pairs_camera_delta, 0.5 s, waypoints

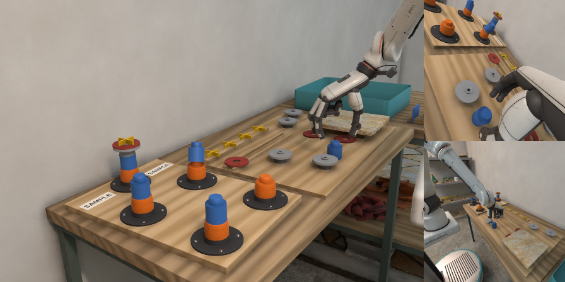R 389 -28 1321, 4 94 34, -99 0 10, 74, tips 21 19 177, 34 114 178, 9 114 178, -14 57 94, -30 55 85. Base. Camera 1355, -4 -94 -34

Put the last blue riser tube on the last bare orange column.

position x=+0 y=+54 z=+20 rotation rx=-0.5 ry=-0.1 rz=+0.2 grip=-15 thumb thumb_x=+0 thumb_y=+8 thumb_z=+0 index index_x=+0 index_y=-9 index_z=+0 middle middle_x=+0 middle_y=-8 middle_z=+0 ring ring_x=+0 ring_y=+0 ring_z=-1 little little_x=+0 little_y=+0 little_z=+0 | base forward=+0 left=+0 turn_left=+0.0
